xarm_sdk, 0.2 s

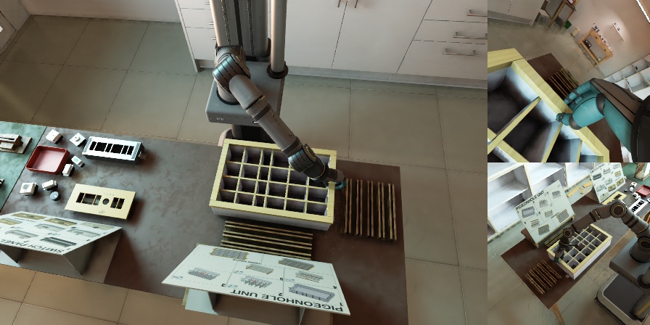R 420 399 92, 1 5 -100, -3 100 5, 14, tips 13 25 104, 18 52 105, 2 52 105. Base. Camera 877 252 1079, -45 -15 -88, -17 98 -8
arm.set_servo_cartesian([420.4, 398.6, 92.4, 177.2, 0.8, -178.1])
arm.set_gripper_position(150)
arm.move_thumb(13.4, 24.8, 104.2)
arm.move_index(17.9, 51.8, 104.9)
arm.move_middle(2.4, 51.6, 104.6)
base.move(0.0, 0.0, 0.0)

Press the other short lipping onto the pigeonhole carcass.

arm.set_servo_cartesian([420.2, 398.5, 88.7, 177.5, 0.5, -177.9])
arm.set_gripper_position(163)
arm.move_thumb(13.4, 24.2, 104.2)
arm.move_index(18.9, 52.8, 104.9)
arm.move_middle(2.2, 52.2, 104.4)
base.move(0.0, -0.2, 0.0)
